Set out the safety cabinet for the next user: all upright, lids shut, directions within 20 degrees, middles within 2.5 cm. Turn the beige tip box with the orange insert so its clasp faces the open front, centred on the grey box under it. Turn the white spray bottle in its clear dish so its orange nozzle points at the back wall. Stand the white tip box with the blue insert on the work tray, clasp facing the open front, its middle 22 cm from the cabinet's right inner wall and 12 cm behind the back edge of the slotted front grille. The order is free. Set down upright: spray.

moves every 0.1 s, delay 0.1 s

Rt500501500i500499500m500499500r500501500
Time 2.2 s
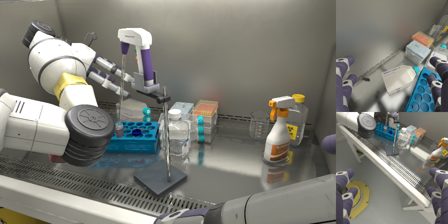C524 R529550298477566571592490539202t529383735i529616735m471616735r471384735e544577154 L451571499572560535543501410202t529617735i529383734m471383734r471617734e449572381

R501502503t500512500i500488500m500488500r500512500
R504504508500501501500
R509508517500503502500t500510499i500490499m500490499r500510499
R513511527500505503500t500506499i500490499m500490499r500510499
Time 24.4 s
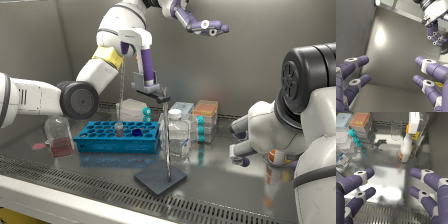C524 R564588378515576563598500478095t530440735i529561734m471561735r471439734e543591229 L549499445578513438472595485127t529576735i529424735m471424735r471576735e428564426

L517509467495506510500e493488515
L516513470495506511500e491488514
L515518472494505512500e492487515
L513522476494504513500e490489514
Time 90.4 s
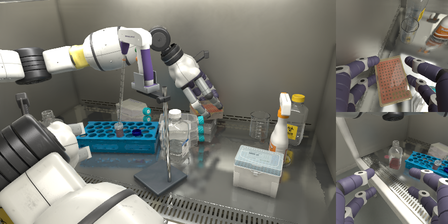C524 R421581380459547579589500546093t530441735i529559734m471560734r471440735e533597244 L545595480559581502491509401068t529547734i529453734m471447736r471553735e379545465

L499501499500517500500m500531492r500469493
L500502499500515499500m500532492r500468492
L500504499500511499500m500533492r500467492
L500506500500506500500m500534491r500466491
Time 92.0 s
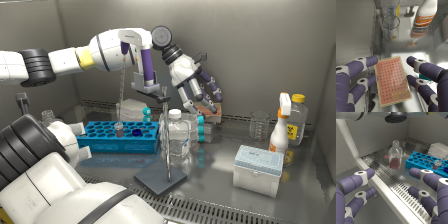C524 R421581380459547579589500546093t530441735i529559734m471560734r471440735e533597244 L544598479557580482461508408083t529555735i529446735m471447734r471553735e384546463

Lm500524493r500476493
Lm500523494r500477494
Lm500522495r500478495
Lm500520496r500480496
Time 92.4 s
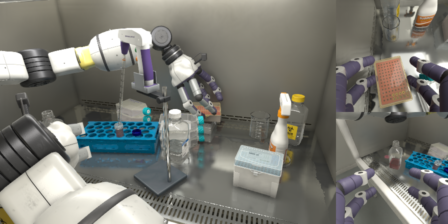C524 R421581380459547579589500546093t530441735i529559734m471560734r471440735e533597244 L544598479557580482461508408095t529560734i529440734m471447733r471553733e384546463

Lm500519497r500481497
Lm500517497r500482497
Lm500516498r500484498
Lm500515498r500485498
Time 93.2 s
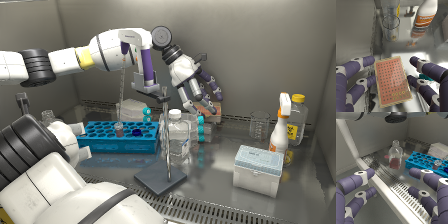C524 R421581380459547579589500546093t530441735i529559734m471560734r471440735e533597244 L544598479557580482461508408095t529560734i529440734m471446733r471554734e384546463

Lm500508499r500492499
Lm500507499r500493499
Lm500506500r500494500
Lm500505500r500495500
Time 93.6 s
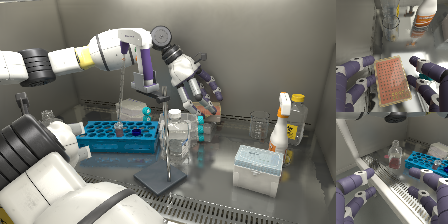C524 R421581380459547579589500546093t530441735i529559734m471560734r471440735e533597244 L544598479557580482461508408095t529560734i529440734m471446734r471554734e384546463

Lm500503500r500497500
Lm500502500r500498500
Lm500501500r500499500
Lm500501500r500500499
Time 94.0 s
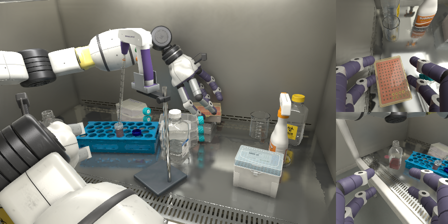C524 R421581380459547579589500546093t530441735i529559734m471560734r471440735e533597244 L544598479557580482461508408095t529560734i529440734m471445734r471555734e384546463

Lm500499500r500501500
Lm500498500r500502500
Lm500497500r500502500
Lm500497500r500504500
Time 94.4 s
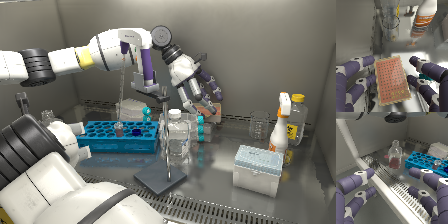C524 R421581380459547579589500546093t530441735i529559734m471560734r471440735e533597244 L544598479557580482461508408095t529560734i529440734m471444735r471556734e384546463

Lm500497500r500504500
L500497500m500497500
L500493500m500496500
L500487500
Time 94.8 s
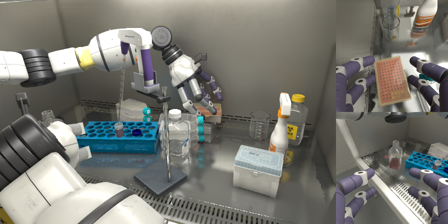C524 R421581380459547579589500546093t530441735i529559734m471560734r471440735e533597244 L544597478557580483461508408095t529560734i529440734m471442735r471560734e384546463

L499482500
L496477499500500500500m500497499e497488504
L492472496500499500500e491487506
L486468493499496499500m500499500e482488509
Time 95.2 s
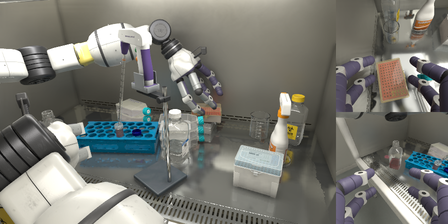C524 R421581380459547579589500546093t530441735i529559734m471560734r471440735e533597244 L544590478557580483461508408095t529560734i529440734m471439734r471560734e383543464

L481467490497494498500m500501500
L478469489496492497500
L478472489495491497500
L483481491495493497500
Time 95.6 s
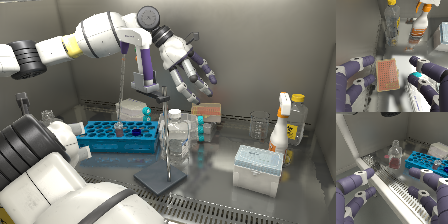C524 R421581380459547578589500546093t530441735i529559734m471560734r471440735e533596244 L537577475561578487471507405095t529560734i529440734m471438734r471560734e372540468

L490489495496497498500
L495497498
L499499499499500500500
hold
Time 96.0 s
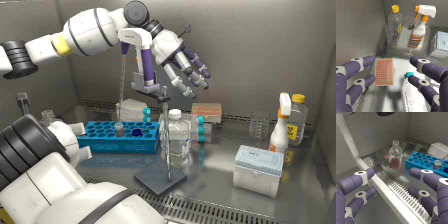C524 R421581380459547579589500546093t530441735i529559734m471560734r471440735e533597244 L532570472564576489478504402095t529561734i529440734m471438734r471560734e365539470

hold
hold
hold
hold
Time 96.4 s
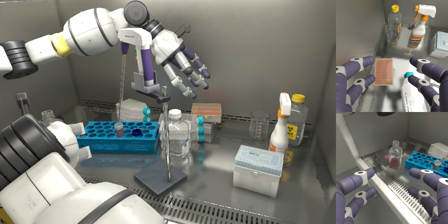C524 R421581380459547579589500546093t530441735i529559734m471560734r471440735e533597244 L532570472564576489479504402095t529561734i529440734m471438734r471560734e365540470

L500500500
hold
hold
hold
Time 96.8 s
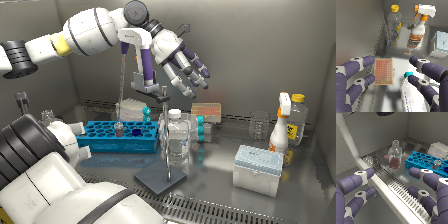C524 R421581380459547579589500546093t530441735i529559734m471560734r471440735e533597244 L532570472564576489478504402095t529561734i529440734m471438734r471560734e365540470

hold
hold
hold
hold
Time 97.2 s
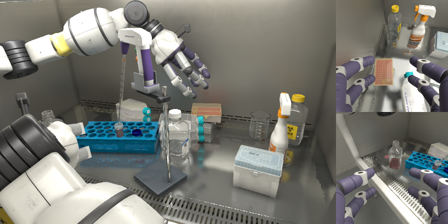C524 R421581380459547579589500546093t530441735i529559734m471560734r471440735e533597244 L532570472564576489478504402095t529561734i529440734m471438734r471560734e365540470

done
